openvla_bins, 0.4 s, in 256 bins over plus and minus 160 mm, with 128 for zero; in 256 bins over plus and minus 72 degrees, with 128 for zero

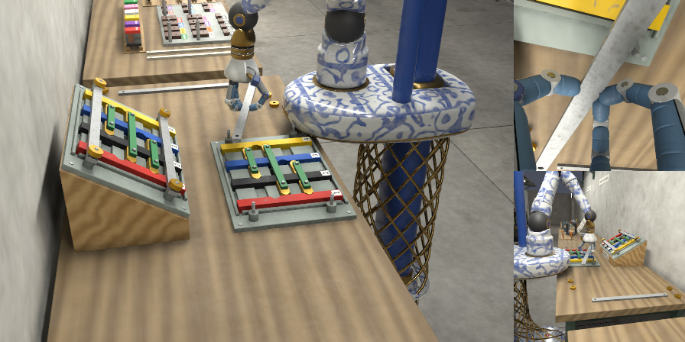R -42 -164 1648, -3 87 49, -99 -9 8, 13, tips 0 -29 132, 7 5 131, -4 4 131. Base. Camera 784, 0 -86 -51

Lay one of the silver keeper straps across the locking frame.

137 164 67 129 106 116 20 128 128 128 128 128 128 128 128 128 128 128 128
